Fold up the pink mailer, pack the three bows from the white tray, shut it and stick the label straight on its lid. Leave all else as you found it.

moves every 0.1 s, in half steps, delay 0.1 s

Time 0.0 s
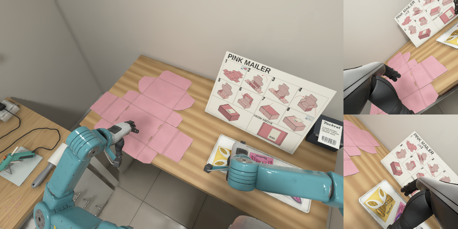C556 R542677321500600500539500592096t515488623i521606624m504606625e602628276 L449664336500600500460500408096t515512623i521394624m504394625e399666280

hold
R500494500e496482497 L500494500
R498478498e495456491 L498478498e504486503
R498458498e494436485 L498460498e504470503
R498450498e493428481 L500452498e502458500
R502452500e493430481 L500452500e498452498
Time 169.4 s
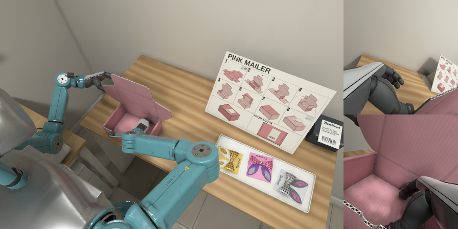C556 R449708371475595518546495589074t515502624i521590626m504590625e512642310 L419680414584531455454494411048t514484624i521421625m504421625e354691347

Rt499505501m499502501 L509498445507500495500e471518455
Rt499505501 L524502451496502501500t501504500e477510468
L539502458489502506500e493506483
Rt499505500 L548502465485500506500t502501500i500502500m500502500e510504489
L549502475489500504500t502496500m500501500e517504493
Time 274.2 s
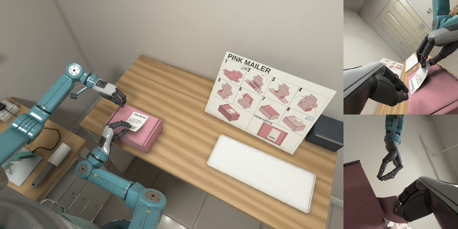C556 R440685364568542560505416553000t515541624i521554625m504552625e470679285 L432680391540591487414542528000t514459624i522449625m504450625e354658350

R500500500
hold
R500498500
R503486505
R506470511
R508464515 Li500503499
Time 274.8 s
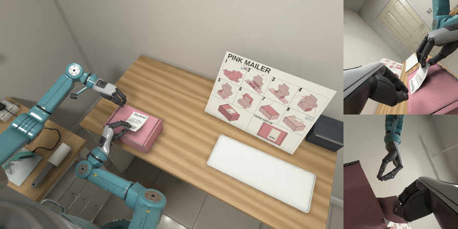C556 R440683364568542560505416553000t515541624i521554625m504552625e470679285 L432680391540591487414542528000t514459624i521449626m504450625e354658350

R509466518
R511466520
R511468520
R511472520
R509476520502504500500
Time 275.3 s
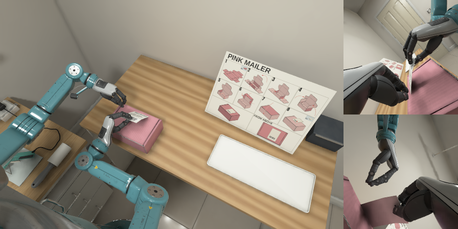C556 R443673370568542560505416553000t515541624i521554625m504552625e472675289 L432680391540591487414542528000t514459624i521449626m504450625e354658350

R506480513502508500500
R503482507500512500500
R502494500
R500504498
R499514496
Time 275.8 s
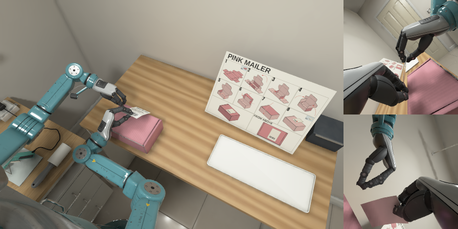C556 R444671371571542556509415553000t515541624i521554625m504552625e469673291 L431680391540591487414542528000t514459624i521449626m504450625e354658350

R495518491
R492522485
R491524482
R491528482
R491528482
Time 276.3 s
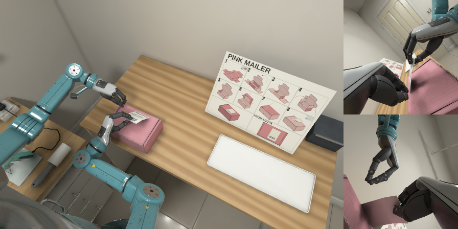C556 R443676368571542556509415553000t515541624i521554625m504552625e468675289 L432680391540591487414542528000t514459624i521449626m504450625e354658350

R491530482e495508493
R492530485
R494530489
R493528491
R497518493
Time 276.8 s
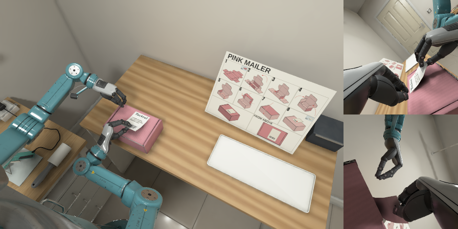C556 R441684364571542556509415553000t515541624i521554625m504552625e466679286 L432680391540591487414542528000t514459624i521449626m504450625e354658350

R498506498
Ri500499500m500498499
hold
L505502497
L533510481
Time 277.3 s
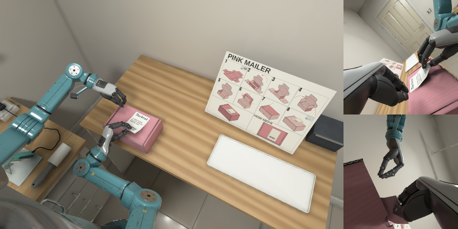C556 R440685364571542556509415553000t515541624i521555625m504552625e466679285 L432680391540591487414542528000t514459624i521449626m504450625e354658350

L562520466
L575524460
L571526461
L551524470
L531522483
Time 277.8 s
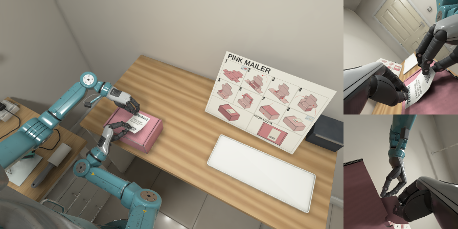C556 R440685364571542556509415553000t515541624i521555625m504552625e466679285 L447686383540591487414542528000t514459624i521449626m504450625e361662347

L513520492
L505516497
L500514500
L500516500t501496498m500502499
L500516500
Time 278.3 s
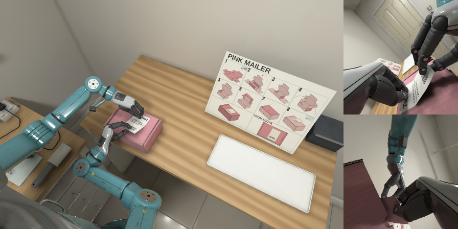C556 R440685364571542556509415553000t516541624i521555625m504552625e466679285 L450689381541590487414543528000t515457624i521449626m504450625e364664346

Rt499502499 Lt500498499m500502499
Rt500501500i500499500m500499500
Rt500499500i500501500m500501500
Rt500499500i500502500m500502500
Rt500498500i500503500m500503500
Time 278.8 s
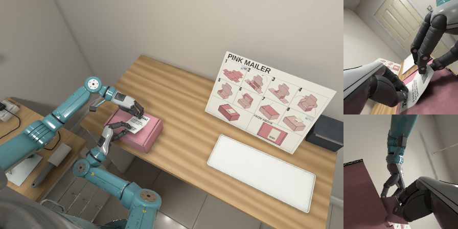C556 R440685364571542556509415553000t516540624i521556625m504552625e466679285 L450689381541590487414543528000t515456623i521448626m504450625e364664346

Rt500497500i500503500m500503500 Lt500499499
Rt500493500i500506500m500508500
Rt499488500i500508500m500510500 Li500503499
Rt499487500i500506500
Rt498489500
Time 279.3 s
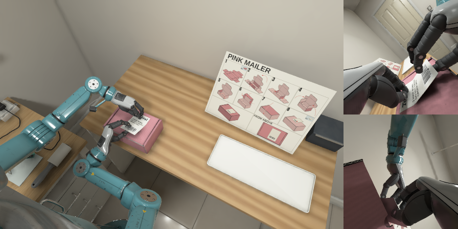C556 R440685364571542556509415553019t517530624i521564625m504563625e466679285 L450689381541590487414543528000t515456622i522448626m504450625e364664346

Rt498492500 Lt499500500
Rt497495500m500501500
Rt497498500
hold
Rt498502500 L500510500t500501500
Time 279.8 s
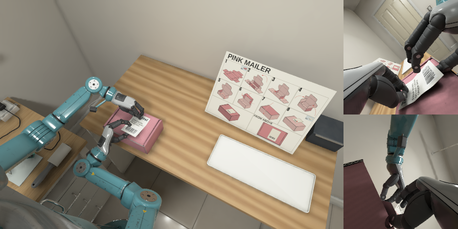C556 R440685364571542556509415553027t515523624i521565625m504565625e466679285 L450689381541590487414543528000t515456622i522448626m504450625e364664346

R500500498
R495500491t499503500
R491500482t500504500 Lt500500501
R486500475t501504500 Li499504499
R486502473e489518478
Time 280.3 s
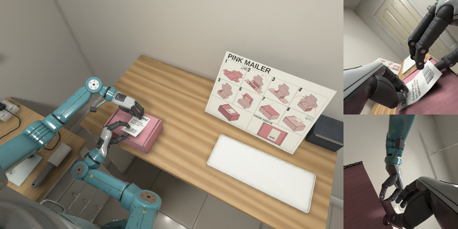C556 R438685360571542556509415553023t514527624i521565625m504565625e466680284 L450689381541590487414543528000t515456622i522447626m504450625e364664346

R486502471e488520474 Li499505498
R485502467502500502500e486522473 Lt500500501
R486514463505500507500e485526465 Lt500499500
R488530464508500513500
R494544477509500518500 Lt501499500i499506498
